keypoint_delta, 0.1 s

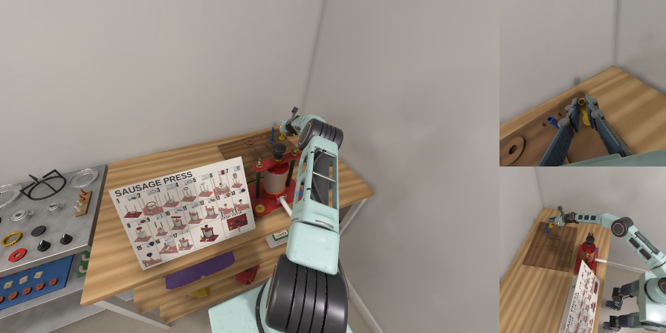R 200 616 957, -4 57 82, 100 0 5, 14. Base. Camera 710, 0 70 71, 100 0 0

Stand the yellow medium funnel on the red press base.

R501494500504500500494500500 B500500500
